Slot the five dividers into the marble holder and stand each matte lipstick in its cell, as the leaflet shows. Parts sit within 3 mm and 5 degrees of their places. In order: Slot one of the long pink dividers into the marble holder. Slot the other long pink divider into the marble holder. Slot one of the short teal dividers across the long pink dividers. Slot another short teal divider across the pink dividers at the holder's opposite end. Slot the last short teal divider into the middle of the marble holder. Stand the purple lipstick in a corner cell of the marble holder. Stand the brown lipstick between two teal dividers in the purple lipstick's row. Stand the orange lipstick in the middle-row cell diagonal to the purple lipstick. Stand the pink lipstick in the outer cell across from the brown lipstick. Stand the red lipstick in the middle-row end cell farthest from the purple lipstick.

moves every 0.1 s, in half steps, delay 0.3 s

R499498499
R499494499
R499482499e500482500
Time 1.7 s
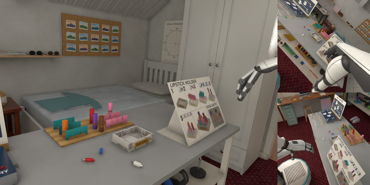C514 R619543422500600499414500551136t521485675i530648677m506649678r482650673l460647646e617453316

R500464500e500464500
R500450500e500456500
R499448499e499458499
R499454499e499458499
R499456499e500458500
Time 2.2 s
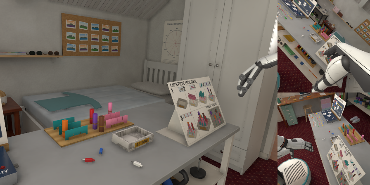C514 R619537422500600499414500551136t521485675i530648677m506649678r482650673l460647646e617450315

R499458499e500458500
R499462499e500460500
R500474500e502462504
hold
hold
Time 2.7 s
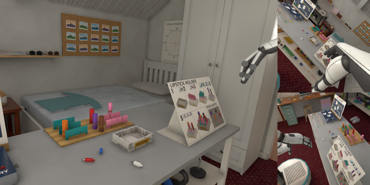C514 R618525422500600499414500551136t521485675i530648677m506649678r482650673l460647646e617438315

R500500497
hold
hold
B501499500
B505493500
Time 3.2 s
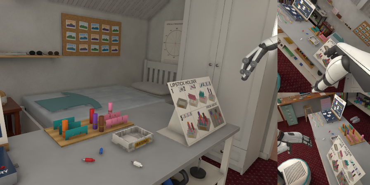C514 R619523422500600499414500551136t521485675i530648677m506649678r482650673l460647646e617434316

B512483500
B520472500
B526462500
B531456500
B535451500
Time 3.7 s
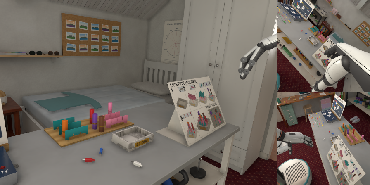C514 R618523425500600500414500551136t521484675i530648677m506649678r482650673l460647646e616434319

B536449500
B537448500
B535450500
B532455500
B527462500
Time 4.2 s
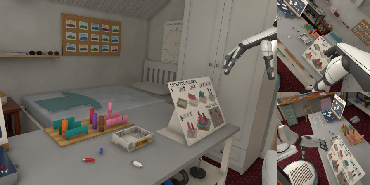C514 R616523454500600500414500551136t521484675i530648677m506649678r482650673l460647646e614434348

B521471500
B513481500
B506491500
hold
hold
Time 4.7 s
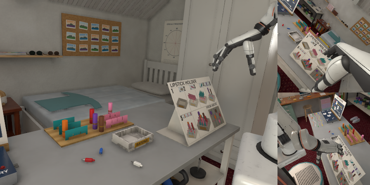C514 R614523484500600499414500551136t521484675i530648677m506649678r482650673l460647646e612434376

hold
hold
hold
hold
hold
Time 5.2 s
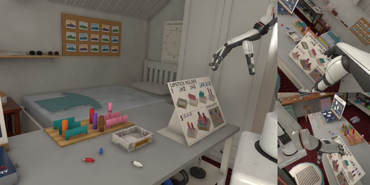C514 R614523485500600499414500551136t521484675i530648677m506649678r482650673l460647646e612434379

Ri499500500m500495500
Ri496500500m500466495r500478502l501493503
Ri494500500m501428470r500439488l503462509
Ri493500499m502426443r503412448l509419487
Rm503453439r504433425l509417448
Rm502483463r503471442l506451435
Rm501496487r501496475l502489457
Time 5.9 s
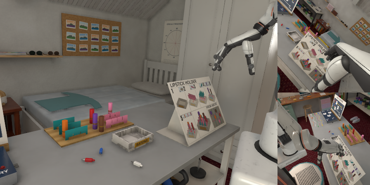C514 R614523485500600499414500551124t521485675i526648677m506611671r482623673l461635651e612434379

Rm500498492r500500495l501502482
Rt500501500i499500500r500501493l501501493
R486500501t500507501i500495500r500501494l500501495
R470502503499502501500t500512501i500490500
R444506508497504503500t500516501i500489500
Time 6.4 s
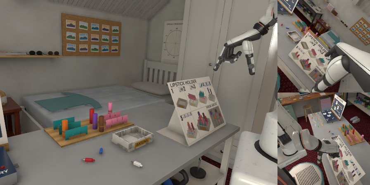C514 R614523485500600499414500551097t521484675i522643678m509562610r486556600l470554590e612434379

R421510512496506504500t500513500i500490499
R399512516495508506500t500513500i500489500
R383514518495508509500t500513500i500488500
R376514520496510510500t500513500i500487500
R374516520496510510500t500511500i500488500
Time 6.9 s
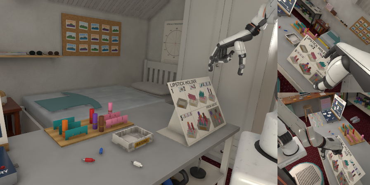C514 R603524487498600497415500553073t522501677i521630678m508562605r486557594l470555585e611434379

R375514519496510510500t500510500i500488500
R376514517495510512500t500510500i500488500
R376516517495510512500t500509500i500488500
R376516520496510510500t500509500i500488500
R376514520496510510500t500510500i500488500
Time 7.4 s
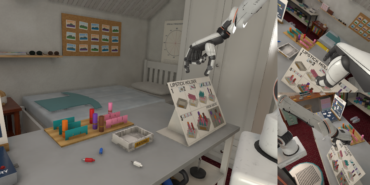C514 R570528492491599491420498560046t522519677i521611678m508562605r486557594l470555585e608434384

R376514520496510510500t500510500i500488500
R376514520496510510500t500510500i501488500
R378514518496510513500t500510500i500494500
R376514517496510513500t500511500i500495500
R379514517496510510500t500500499i500496499
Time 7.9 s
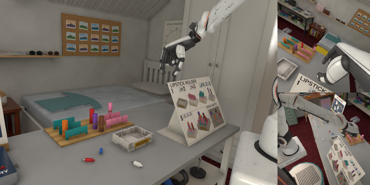C514 R537533497483597485426498567022t522534677i522593678m508562605r486557594l470555585e601437394

R378514518496510510500t500508498i501487497m500500498r500501497l501500498
R376514520495510512500t500502500i500499500m500500501r500501500l501500500
R376516520495512512500t500502501m500500501
R381520518498512511500t499501501r500500501l500500501
R395542515499510510500
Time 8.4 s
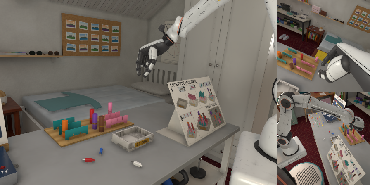C514 R503537501475595481431497573006t522544676i523581677m508562605r486557594l470555584e590443406

R410570513498508509500t500502500
R444600508499506507500
R475616504500504506500
R497612500
R503602500
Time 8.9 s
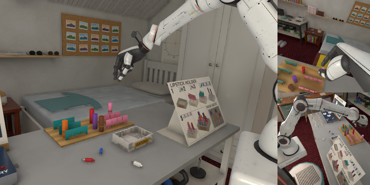C514 R475545505468592478437496578003t521548677i523583678m509562606r486557594l470555585e575456418

R503578500
R504552498
R504524498
R503508500
hold
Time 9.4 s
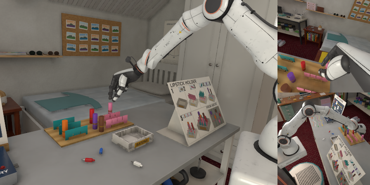C514 R469575506465591478439496579003t521548677i523583678m509562606r486557594l470555585e568466426

R501498499
hold
hold
hold
R503496497
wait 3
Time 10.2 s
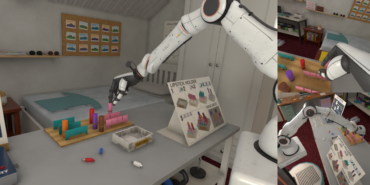C514 R470578506465591479439495579003t521548677i523583678m509562606r486557594l470555585e568468427

R499508489
R499520480500498500500
R499542480
R501556490
R501556496
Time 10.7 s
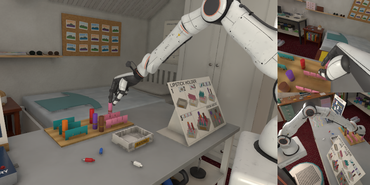C514 R470578506465591479439495579003t521548677i523583678m509562606r486557594l470555585e568467426

R501544499t500503500i500497500
R501532499t500505500i500495500
R501526499t500505500
R501512499t500505500i501495500
Rt500505500i501495500
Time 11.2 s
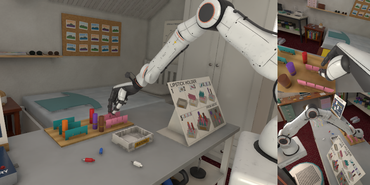C514 R470592503465591478438495578002t521549677i523583678m509562606r486557594l470555585e565473429

Rt500505500
R501498499t500502499i500497499
Rt500507497i501492497m500500497r500500498l500500498
Rt501513495i502486495m500499495r500500496l501500496
R501494499t502515495i503485495r500500496l501501496
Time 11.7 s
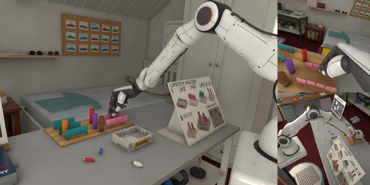C514 R470595503465591478438495579000t522555677i523577679m509562606r486557594l470555585e564475430

R501482499m500500495r500500496l501501496
R501464499t501515495m501500495r500500496l501501496
R501442499i502486494r500500496
R503422497t501515495m500500496r500501496l500501497
R512410484501500499500m500500496r500501496l500501497
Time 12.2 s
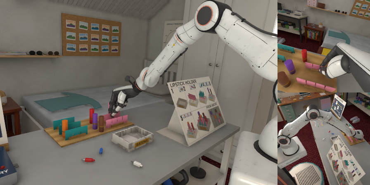C514 R470594503465591478438495579000t522556676i524575678m509561600r486557589l470556580e564474430

R524408465
R544436431m500500496r499501496l500501497
R562474405500498497500
R574494389501498496500m500501497r499502498l500501498
R575498387
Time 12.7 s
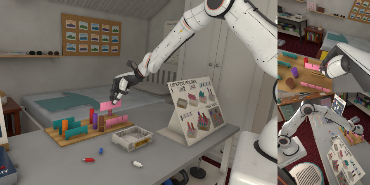C514 R472574500465591480439494579000t522556676i524575678m509561594r486558583l470558575e570461421

R577502383500498497500m500502498r500502499
R577506383498498496500
R574510389498498496500
R569520398498498496500
R550544424
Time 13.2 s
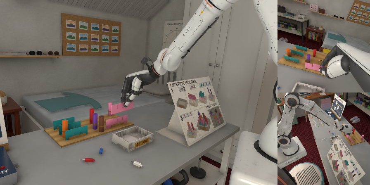C514 R490570473466592482439493579000t522556676i524575678m509563590r486560580l469559573e582444403

R528564455
R510564480497498497500
R505548491
R503524497
hold
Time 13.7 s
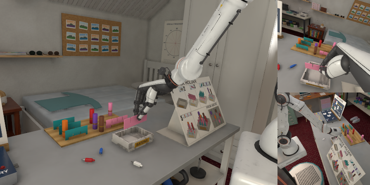C514 R505576452467593483439493579000t522556676i524575678m509564589r486560580l469559572e589439393

hold
hold
R501500501
R500502503500502500500
R500506503500504500500
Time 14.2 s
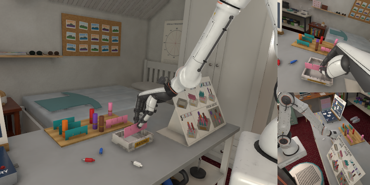C514 R506585450469593482439495579000t522556676i524575678m509564589r486560580l469559572e585441397

R501506501
R503504503501502499500t503515495i502486495r500501499
R501504501
R501506499
R501508499
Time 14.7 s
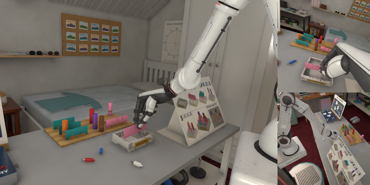C514 R506586451468593482440495580000t522556676i524575678m509564589r486560580l469559572e584441398

R501506499
R499504499
R498504496
R500504497
R501506499499500501500
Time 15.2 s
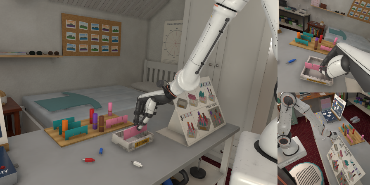C514 R506588451469593483440495580000t522557676i524575678m509564589r486561580l469559572e583442399

R503510500497502503500
R504512501497502503500
R504512501497500503500
R501510501496500504500
R503510503496500504500
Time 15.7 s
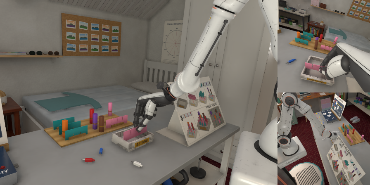C514 R506590451468593482441495581000t522557676i524575678m509564589r486561580l469559572e582443401

R504510501
R501510501500500503500
R500510500
R500508500
R500506500
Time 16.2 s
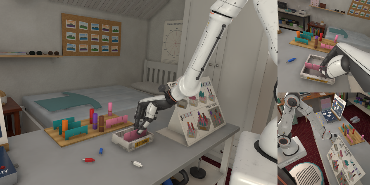C514 R506593451465591479441496580000t522557676i524575678m509564589r486561580l469559572e581445405

hold
R501498499
hold
hold
hold
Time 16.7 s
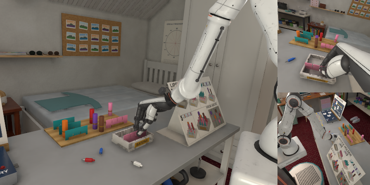C514 R506595451465591479441495580000t522556676i524575678m509564589r486561580l469559572e579447407

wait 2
Rt502512496i501488496
Rt501504499i501496499
Rt500499500i500501500
Rt500499500
Rt500498500i500502500
Rt501498500i500502500
Ri500503500
hold
Rt499500500i499503500m500500503r500500504l500499502
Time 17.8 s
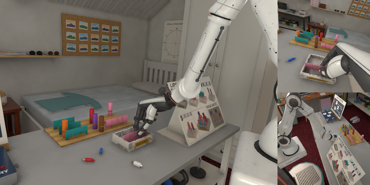C514 R506594451465591479441495580000t521554677i523577678m509564589r486561580l469559572e580446406

Rt499500500m500498510r500499506l501497508
Rm500499507r500497510l500498506
R503486500m500499510
R503468500m500500508r499500504l501498504
R501446499r500500503
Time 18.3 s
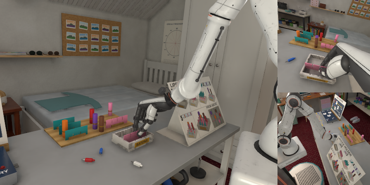C514 R506595451465591479441495580000t522553677i523581678m509563593r486561583l469558575e580446406

R501430499t500499500r500500503l501499504
R499412501m499500501r500498503
R497398506i500501500r500499502l500501502
R487408523499498499500t500497500i500503500m500500501
R472434548497498497500t500497500
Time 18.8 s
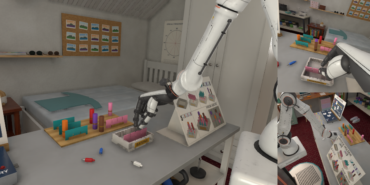C514 R506587451464591480441495581000t521553677i523581678m509562604r486559591l470554582e585441399

R454474574496498496500
R442510593493498496500
R438536601493498496500
R437542605496498496500
R439538599497500497500
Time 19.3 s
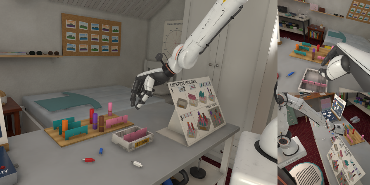C514 R500565461466592478440497580002t521549677i523583678m509562606r486557594l469555584e590438393

R446534586499500499500
R460528561500500500500
R476522538
R488512516
R496504504
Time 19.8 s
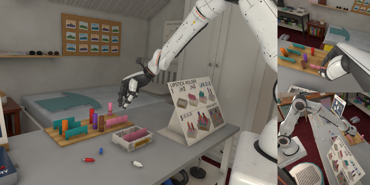C514 R484576487472591471438506578003t521549677i523584678m509562606r486557594l469555584e575454416

hold
hold
R500512497500500500500
R503526497
R503542497500502500500
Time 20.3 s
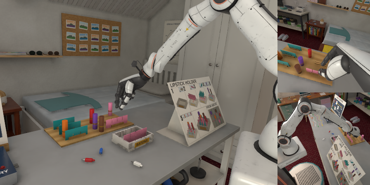C514 R481580492472592471438505578003t521549677i523584678m509562606r486557594l469555584e572459420

R503546497
R503546497
R501534499t500503500i500497500
R501528499t500506500i500495500
R501522499i500494500
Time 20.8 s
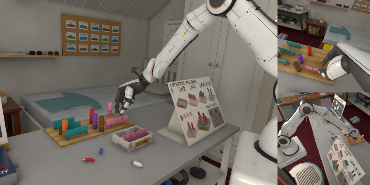C514 R481588492472592472439505579003t521549677i523584678m509562606r486557594l469555584e570463423

R501512499t500505500i500494500
Rt500504500i501494500
Rt500504500
Rt500503499i501495498m500500499
Rt501509497i502490496m500500496r500500497l501501497
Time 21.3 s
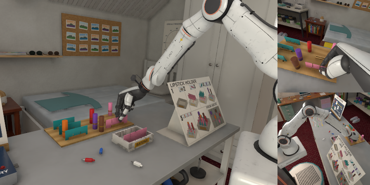C514 R481595492471592472439505579000t521554677i523579679m509562606r486557594l469555584e568466426

Rt501515494i502485494m500499495r500500496l501501496
R501496499m500500495r500500496
R501484499t502515495i503484495m500500495r500500496l501501496
R501468499i503484494m500500496r500500496
R501450499m500500496r500500496l501501497
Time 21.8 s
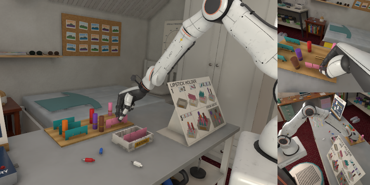C514 R481595492471592472439505579000t521556677i524576678m509562603r486557592l470556583e568466426

R501436496i502485494m500500496r500501496l500501497
R505418491
R510410480501498499500m500500496r500501496l500501497
R527428449503498500500m500500496r499501496l500501497
R544458416506498500500
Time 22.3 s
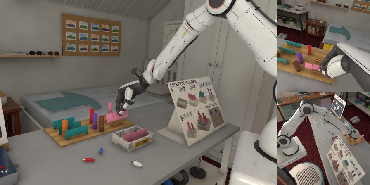C514 R481586491471592472439505579000t522556676i524575678m509562595r486558585l470558577e571461422

R555484396507498501500m500501497r499502498l500501498
R556496394507498501500
R554514403506498500500
R547524416503498500500m500501500r500502499
R534542439503498500500
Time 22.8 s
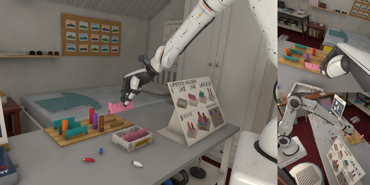C514 R489570476470593477439500579000t522556676i523575678m509562590r486559581l469559573e580446406

R522560461
R511562483499498499500
R504548493
R501526499
hold
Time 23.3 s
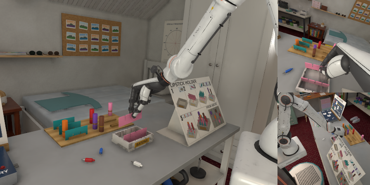C514 R499576458470594482438496579000t521556676i523575678m509564589r486561579l469560572e585441398

hold
hold
R501502499
R503506500500502503500
R503508500
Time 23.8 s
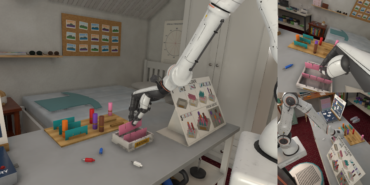C514 R500585457470593480438497578000t521557676i523575678m509564589r486561579l469560572e581444402

R501510499
R500508497500502500500
R498504496
R498502496
R500504497
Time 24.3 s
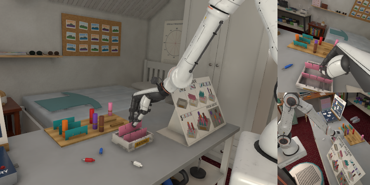C514 R500587457469593481438496579000t521557676i523575678m509564589r486561579l469560572e580445403

R503508500
R504510501497500503500
R503510503
R503510503496500504500
R504510501497500506500
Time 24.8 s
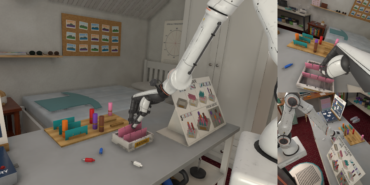C514 R500589457469593481439496579000t521557676i523575678m509564589r486561579l469560572e579445404

R504510501497500506500
R503510500
R501510501
R501510499
R501508499
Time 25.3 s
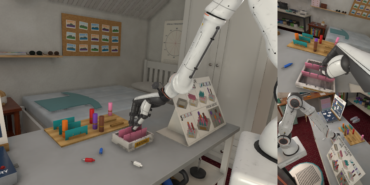C514 R500592457465591478439496579000t521557676i523575678m509564589r486561579l469560572e578448408

R501504499
hold
hold
Rt502510497i502490497
Rt500502499i500498499
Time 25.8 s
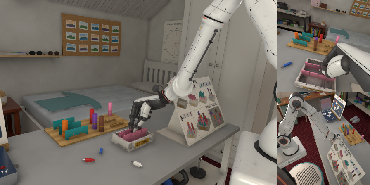C514 R500595457465591478439496579000t521557676i523575678m509564589r486561579l469560572e577449410

Rt500499500i500501500
Rt500498500i500501500
Rt500498500i500502500
Rt500498500i499502500
Rt500497500i499503500
Rt500498500m500500501r500500501l500500501
Rt500499500i500503500m500501505r500500504l500499502
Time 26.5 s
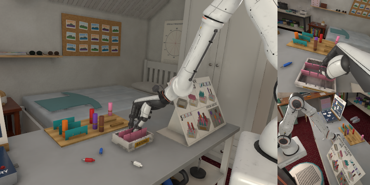C514 R500595457465591478439496579000t521554677i523577679m509564589r486561579l469560572e577449410

Rt500501500m500498509r500497508l501497507
R501494499l501497507
R501480499m499501505r500500505l500499503
R500462500m500500503r500500503l501498504
R500440500m500500503r500500503l501498504
